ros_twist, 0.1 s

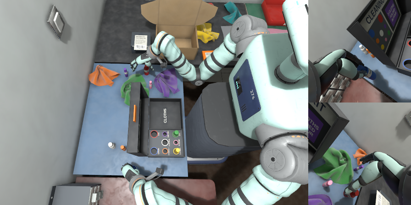R 469 -222 152, 0 0 -100, 100 0 0, 81, tips 13 -10 103, 18 89 104, 3 90 105. L 504 249 118, -6 -12 -99, -87 50 -1, 12, tips 13 -27 105, 17 -51 106, 3 -51 105. Base. Camera 429 262 870, -2 -39 -92, -100 1 2

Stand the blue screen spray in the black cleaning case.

right_twist: {linear: {x: 0.000, y: 0.004, z: 0.001}, angular: {x: 0.00, y: 0.00, z: 0.00}}
right_gripper: {position: 0.081}
right_thumb: {thumb_x: 0.000, thumb_y: 0.000, thumb_z: 0.000}
right_index: {index_x: 0.000, index_y: 0.000, index_z: 0.000}
right_middle: {middle_x: 0.000, middle_y: 0.000, middle_z: 0.000}
left_twist: {linear: {x: -0.167, y: 0.002, z: 0.032}, angular: {x: 0.00, y: 0.00, z: 0.00}}
left_gripper: {position: 0.000}
left_thumb: {thumb_x: 0.000, thumb_y: -0.010, thumb_z: 0.000}
left_index: {index_x: 0.001, index_y: 0.011, index_z: 0.000}
left_middle: {middle_x: 0.000, middle_y: 0.000, middle_z: 0.000}
cmd_vel: {linear: {x: 0.000, y: 0.000}, angular: {z: 0.00}}
